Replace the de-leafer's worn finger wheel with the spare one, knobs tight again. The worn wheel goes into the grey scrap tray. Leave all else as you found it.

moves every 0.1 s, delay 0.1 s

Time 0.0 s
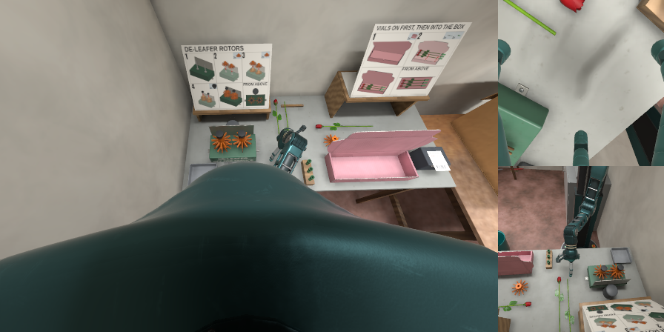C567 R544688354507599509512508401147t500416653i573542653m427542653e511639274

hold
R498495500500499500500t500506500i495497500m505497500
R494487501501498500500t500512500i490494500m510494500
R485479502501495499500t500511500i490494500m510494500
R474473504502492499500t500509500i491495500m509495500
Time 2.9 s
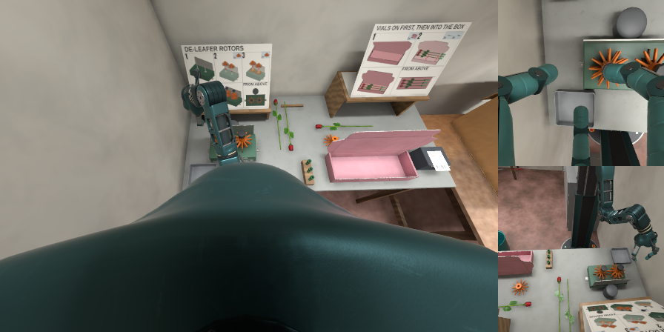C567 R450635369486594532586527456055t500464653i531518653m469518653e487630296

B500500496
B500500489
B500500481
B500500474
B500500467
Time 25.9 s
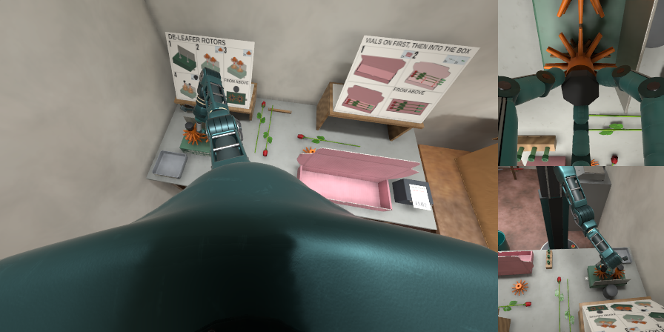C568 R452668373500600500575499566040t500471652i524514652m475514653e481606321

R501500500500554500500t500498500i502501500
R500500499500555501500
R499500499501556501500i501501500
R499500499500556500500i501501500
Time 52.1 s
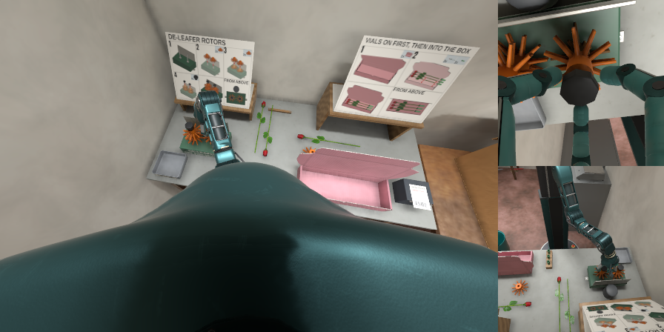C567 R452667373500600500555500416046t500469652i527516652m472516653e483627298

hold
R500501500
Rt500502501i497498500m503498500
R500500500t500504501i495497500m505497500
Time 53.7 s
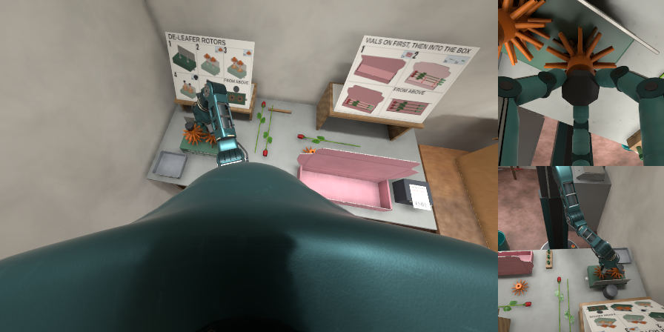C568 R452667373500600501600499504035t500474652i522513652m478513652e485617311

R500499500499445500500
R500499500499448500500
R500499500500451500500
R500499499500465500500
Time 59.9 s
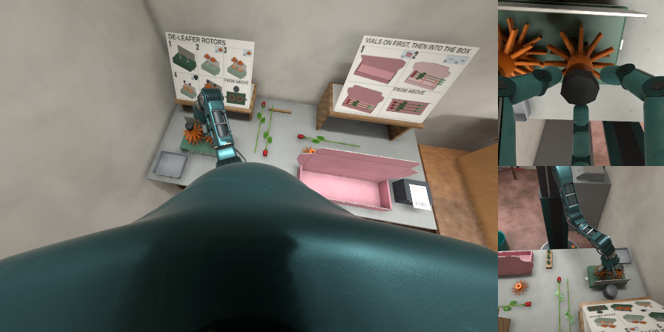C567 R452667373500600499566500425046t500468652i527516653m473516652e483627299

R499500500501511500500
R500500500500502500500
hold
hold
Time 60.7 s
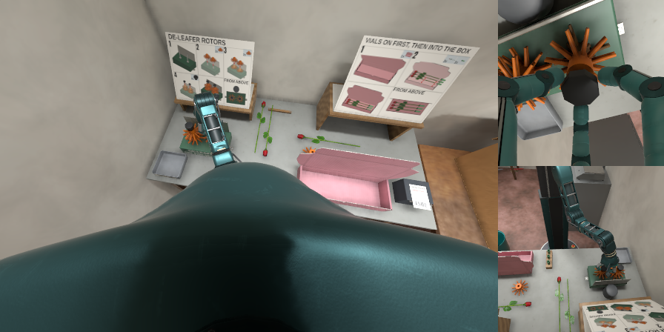C568 R452667373500600500552500414039t500472653i524514653m476514653e483627298

R500500500500496500500t500499500i499499500m504498500
R500500500500491500500t500503499i495497498m504498499
R500500499500475499500t500509496i488493494m511494495
R500500500500458499500t500515494i481489491m517490492
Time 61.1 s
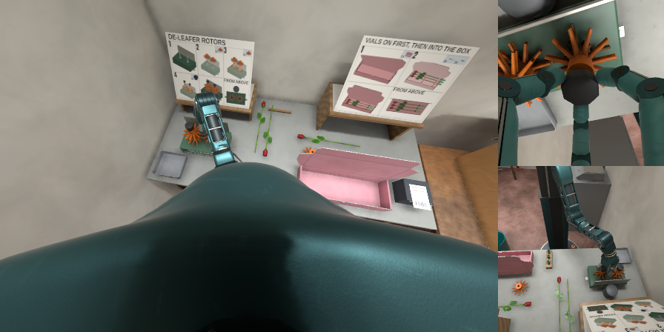C567 R452667373500600500566500425037t500472652i523513653m477513652e484627299

R500500500499448500500t500517494i480488490m518489491
R501500500499444500500t500516494
R500500500500443501500
R500500500500444501500
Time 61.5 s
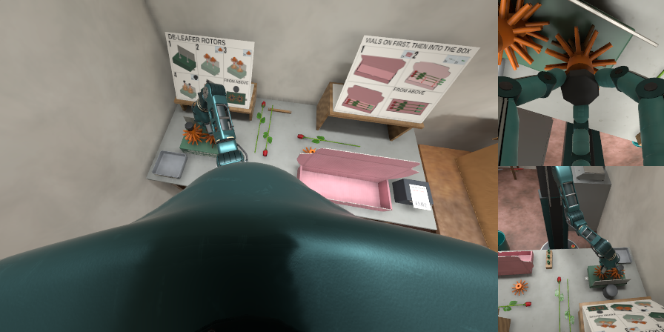C568 R452667373500600500600500496035t500473652i522513652m478513652e485620308

R500500500500444500500
R500500500499448500500
R500500499499467500500
hold
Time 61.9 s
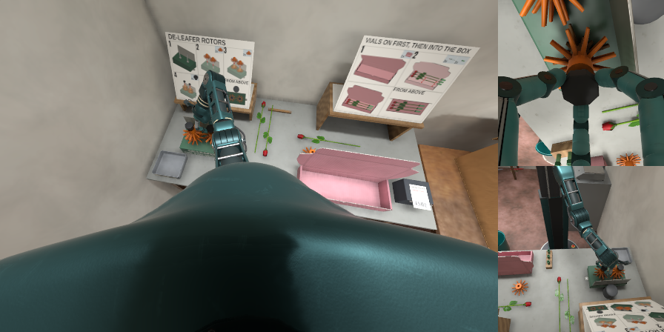C568 R452667373500600500580500560035t500473652i522513652m478513652e483608319

R500499499500498500500
hold
hold
R500500499t500512496i485491493m513492494
R500500499500502499500t500504499i495497498m505497498
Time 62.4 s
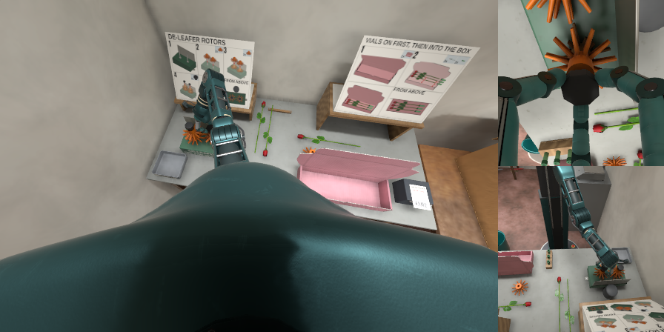C568 R452667372499600500579500562035t500473652i522513652m478513652e482607319

R500500499500504499500t500499500i501500500m499500500
R500500499500509500500t500499500
R500500500500526500500t500498500i501501500m499501500
R500501500500544500500t500498500i501501500m498501500
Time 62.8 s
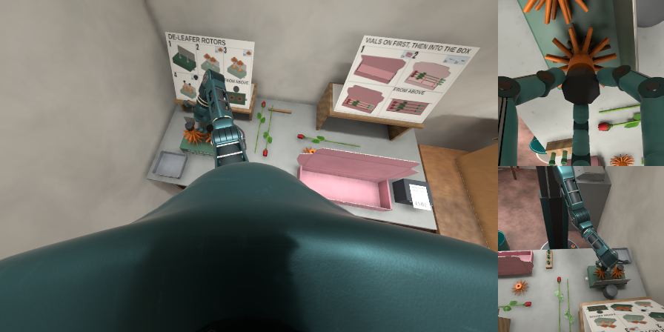C568 R452667373500600500589500546039t500471653i524514653m476514652e483611317

R500500500501553500500t500497500i502501500m497502500
R501500499501556500500
R500500499500556500500i502501500
R499500499500556500500
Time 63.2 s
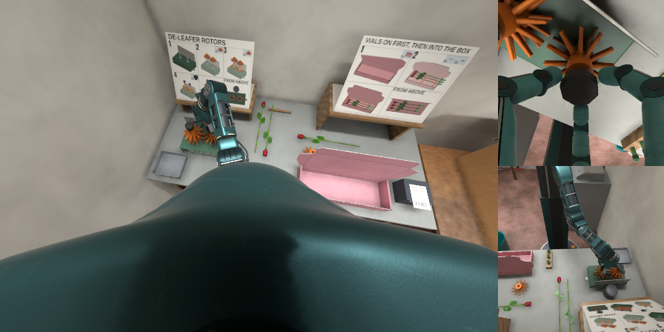C567 R452667373500600499595499468045t500469653i526515653m473515652e485623305

R499500500501556500500
R499500500501552500500
R499500500501533500500m499500500
R500500500
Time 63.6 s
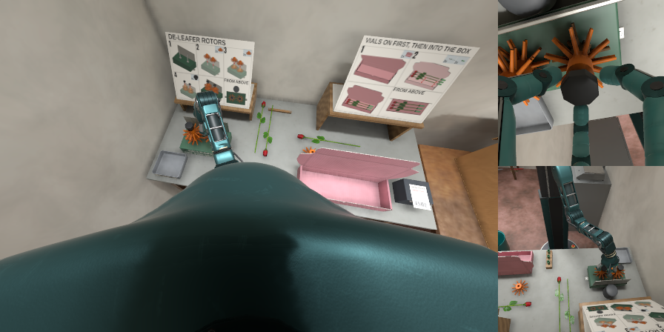C567 R452667373500600500553500415046t500468653i527516653m473516652e483627298

hold
hold
R500500500t500505500i495497500m504498500
hold
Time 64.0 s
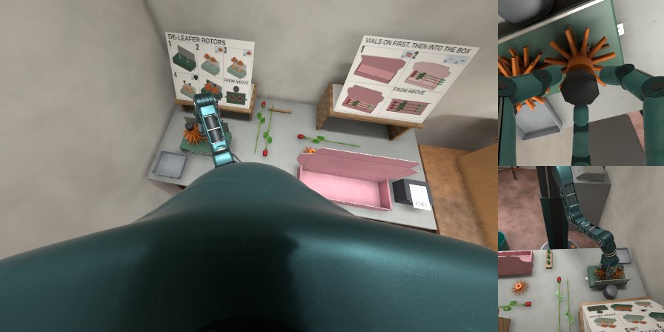C568 R452667373500600500551500414042t500471653i525514653m474515652e483627298

Rt500505500i495497500m504498500
R500500500500499500500t500501500i495497500m504498500
R500500500500496500500t500504499i495497498m504498499
R500500500500491500500t500510496i488493494m511494495
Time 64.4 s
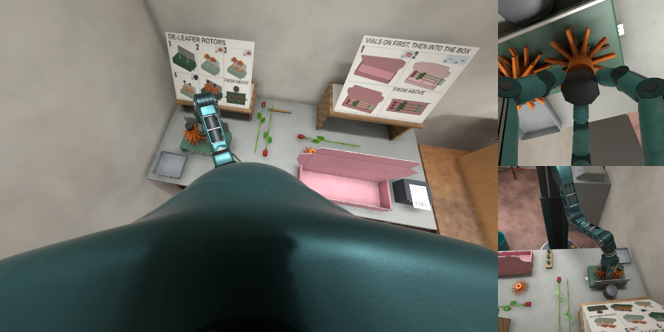C567 R452667373500600500554500416038t500472653i523513654m476514653e483627298

R500500500499475500500t500516493i481489490m518490491
R500500500499458500500t500517493i480489489m519489490
R500500499500448500500m518489491
R500499499500445500500t500515494i481489490
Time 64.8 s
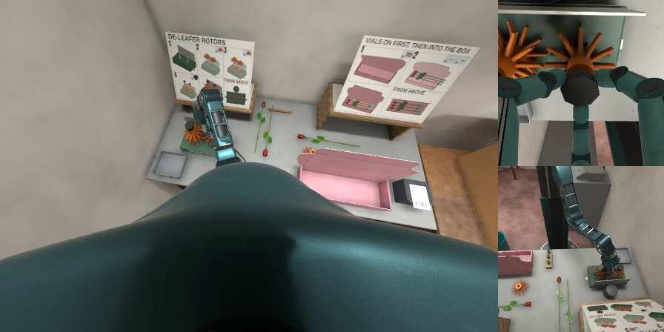C568 R452667373501600500589499455035t500474652i522512652m477513652e485624303

R500499499500444500500
R500500500499443500500
R501500500499444500500
R500499499499448500500
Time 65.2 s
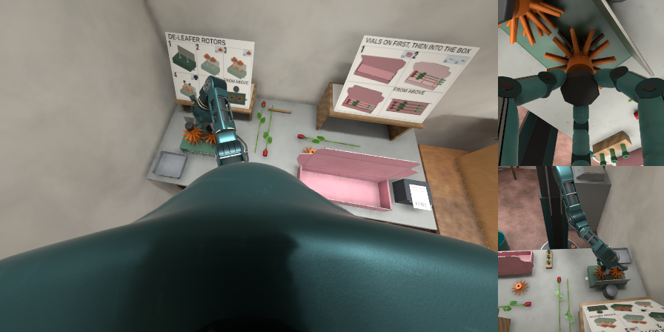C568 R452667373500600500593499536035t500474652i522512652m477513652e484613315

R500498499500467500500
R500497499
R501497499
R501497499499500500500
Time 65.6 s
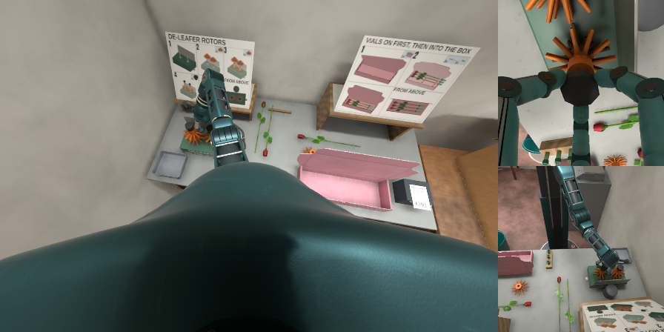C568 R452666372500600501579500561035t500474652i522512652m477513652e482608319

hold
R500499500
hold
hold
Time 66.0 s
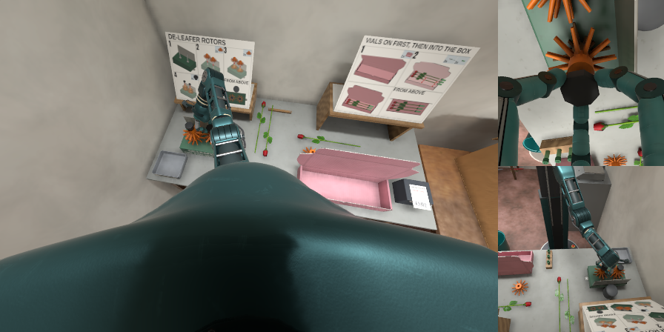C568 R452666373500600500579500561035t500474652i522512652m477513652e482607320

hold
R500493499500507500500
R501488498500514500500
R504489492500514500500
R508495483500513500500
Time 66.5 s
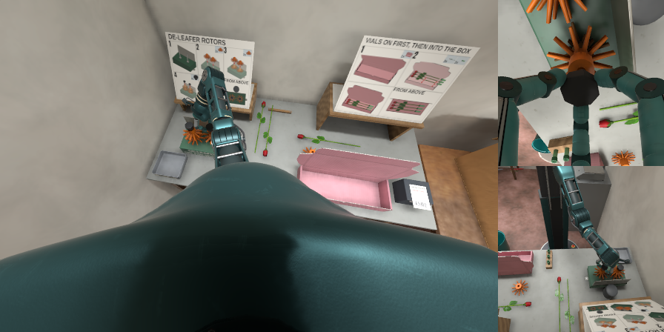C568 R452662371500600500587500549035t500474652i521512652m477513652e484612316

R513506472500514500500
R517515464500516500500
R519522461500518500500
R519526461499519500500
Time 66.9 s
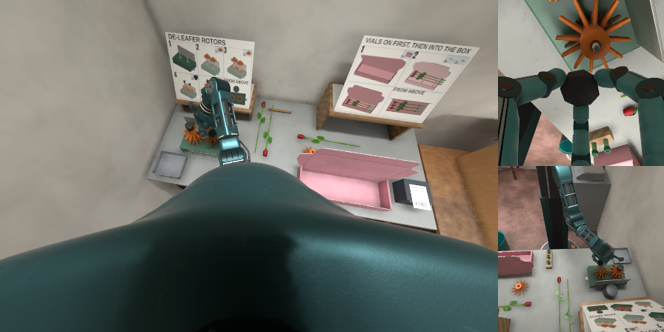C568 R458666360500600500595500531035t500474652i522512652m477513652e489627300

R518529462499519499500
R516531464500519499500
R515534467500519500500
R514537469500518500500
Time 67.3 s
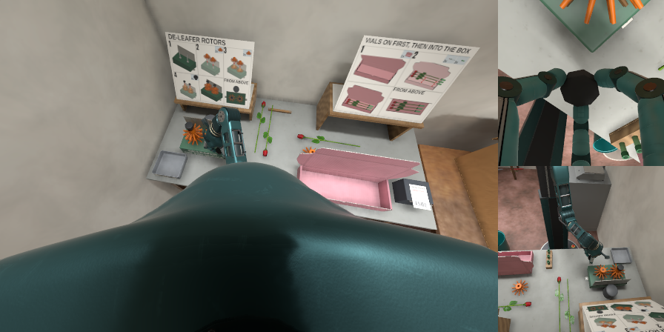C568 R466681342500600499600500499035t500474652i521512652m477513652e495638279

R513540473500518500500
R511541478500518500500
R507539484501516500500i482488491m517489492
R504534491501513500500i482488491m517489492
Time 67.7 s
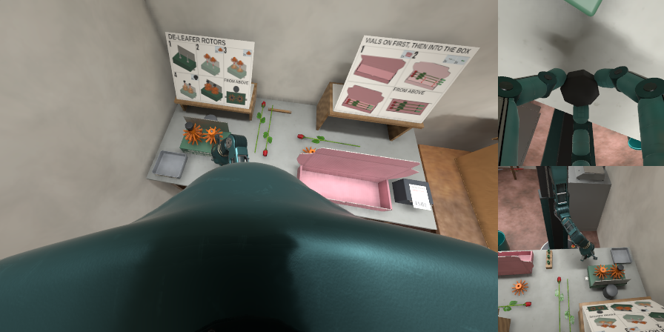C567 R471696333500600499597500476035t500474652i521512652m477513652e498641263

R502524496501508500500i482488490m517489491
R500515499i482488490m517489491
R500510500i482488490m517489491
R500508500500500500500i482488491m517489492
